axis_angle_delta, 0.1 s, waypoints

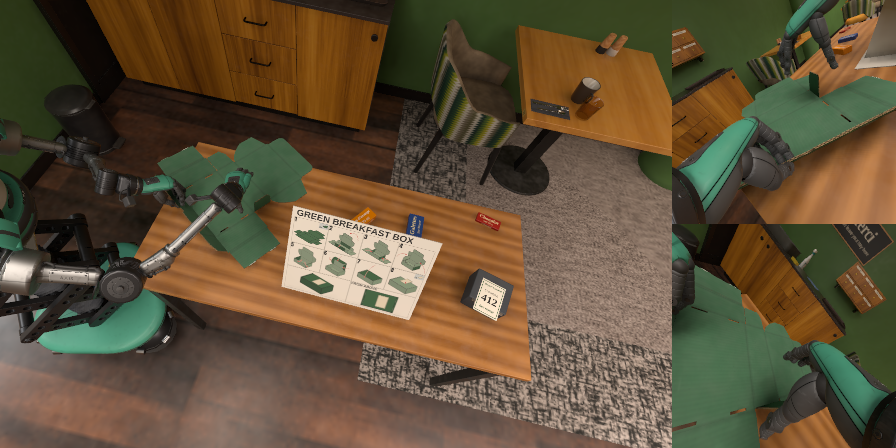R 683 -194 120, 18 10 -98, 40 90 16, 96, tips 15 -12 123, 21 101 126, 4 106 125, -12 106 122, -28 104 102. L 498 -97 60, 21 -22 -95, -97 -19 -17, 0, tips 16 -37 123, 22 -50 124, 5 -52 123, -13 -52 120, -27 -52 109. Base. Camera 566 -849 1065, 31 38 -87, 86 -51 9

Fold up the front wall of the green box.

right position: -0.4 0.9 -0.2; rotation: 0.42 0.51 -0.75 17.2; thumb: 0.0 0.0 0.0; index: 0.0 0.4 -0.2; middle: 0.0 0.0 0.0; ring: 0.0 0.0 0.0; little: 0.0 0.0 0.0
left position: 0.1 0.1 0.0; rotation: -0.47 0.75 0.46 0.5; gripper: 0.1; thumb: 0.3 -2.4 -1.1; index: -0.1 0.5 -0.2; middle: -0.1 0.6 -0.3; ring: 0.1 0.4 -0.1; little: 0.0 0.0 0.0
base: 0.1 0.0 0.0
